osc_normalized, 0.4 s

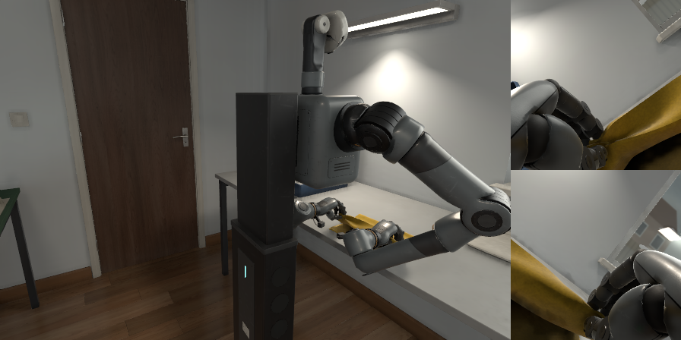R 351 -103 52, 70 4 -71, 71 6 70, 0, tips 18 45 120, 25 61 125, 6 62 125, -13 54 121. L 342 133 53, 71 3 -71, -70 -4 -71, 0, tips 18 -46 120, 25 -62 125, 6 -61 124, -13 -55 121. Base. Camera -528 -699 561, 47 84 -26, 87 -49 0

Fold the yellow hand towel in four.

[-0.041, 0.008, -0.077, 0.022, -0.090, -0.009, 1.00, 0.000, 0.000, 0.000, 0.000, 0.000, 0.000, 0.000, 0.000, 0.000, 0.000, 0.000, 0.000, -0.032, -0.001, -0.087, 0.001, -0.082, 0.010, 1.00, 0.000, 0.000, 0.000, 0.000, 0.000, 0.000, 0.000, 0.000, 0.000, 0.000, 0.000, 0.000, 0.000, 0.000, 0.000]
